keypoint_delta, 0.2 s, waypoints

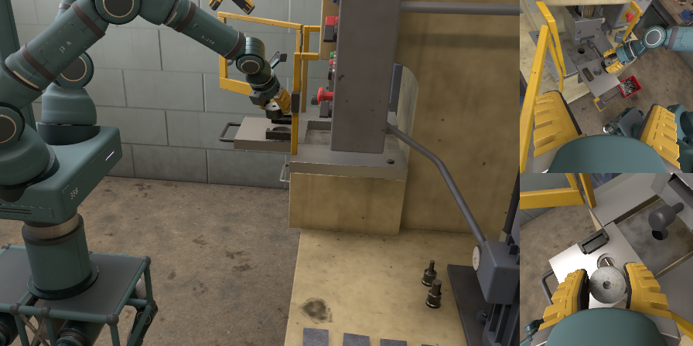R 43 485 1360, 33 81 48, 84 -2 -54, 47. L -73 272 1577, 37 66 -65, -75 -20 -63, 87. Camera 1485, 0 45 89, 100 0 0

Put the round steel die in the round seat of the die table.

R516524524507500496491500508 L500500500497499497504501503
